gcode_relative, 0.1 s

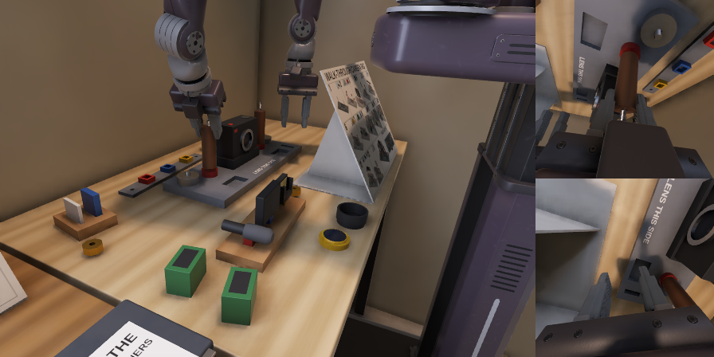R 331 -102 120, 0 0 -100, 92 40 0, 42. L 463 103 128, 9 -52 -85, 99 17 0, 30. Base. Camera 86 725 331, 32 -86 -40, -93 -37 5

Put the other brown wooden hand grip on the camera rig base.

T2 G91 G1 X0.0 Y0.0 Z-1.1 A0.0 B0.0 C0.0 S20.3
